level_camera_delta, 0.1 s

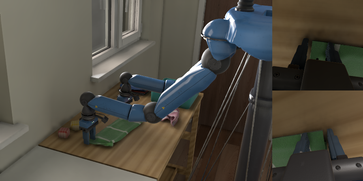R -33 859 1677, -2 100 -4, 52 4 85, 41. L -196 858 1392, 2 100 4, 47 -4 88, 41. Base. Camera 875, 2 39 92, 100 -4 0

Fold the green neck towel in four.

R500502500 L500502500 B500500500
